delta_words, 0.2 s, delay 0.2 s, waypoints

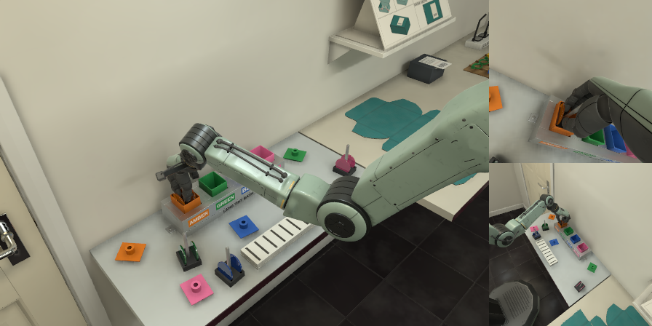R -188 738 812, 2 100 -1, -49 2 87, 17, tips 21 45 148, 34 77 151, 11 85 149, -14 52 67. Base. Camera 843, -2 62 79, 100 4 0

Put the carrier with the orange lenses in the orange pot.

R up 3 tipaway 0 close 2t501500501i502497500m497497502r500500500 B500500500
